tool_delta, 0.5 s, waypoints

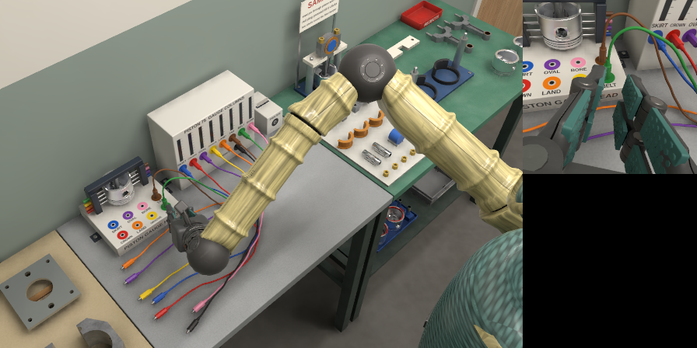R -197 1066 807, -40 48 78, 92 16 37, 20. Camera 1174, 0 75 66, 100 0 0

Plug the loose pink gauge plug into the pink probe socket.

R472507427461414554500
